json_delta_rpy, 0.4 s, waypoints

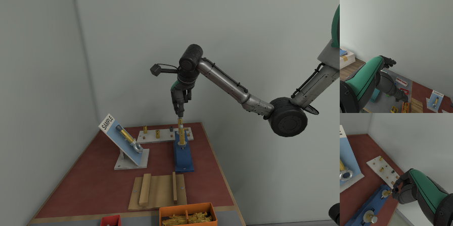R 466 -443 156, 0 -1 -100, 18 -98 1, 3, tips 12 34 124, 18 61 125, 7 45 70, -10 41 62, -21 40 56. L 393 118 569, 49 -63 -60, -82 -56 -8, 96, tips 15 12 123, 21 -106 124, 4 -106 125, -13 -107 122, -28 -104 102. Base. Camera 531 255 398, -4 -94 -33, -100 7 -7

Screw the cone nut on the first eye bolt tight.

{"right": {"position": {"x": -0.1, "y": 0.0, "z": 0.1}, "grip": 0.08, "thumb": {"thumb_x": 4.6, "thumb_y": -4.1, "thumb_z": -0.8}, "index": {"index_x": -3.1, "index_y": 4.4, "index_z": -0.1}, "middle": {"middle_x": 0.0, "middle_y": -0.1, "middle_z": 0.0}, "ring": {"ring_x": -0.1, "ring_y": -0.1, "ring_z": -0.8}, "little": {"little_x": 0.4, "little_y": 0.1, "little_z": 0.0}}, "left": {"position": {"x": -0.3, "y": -0.1, "z": 0.1}}, "base": {"forward": 0.1, "left": -0.1, "turn_left": 0.0}}
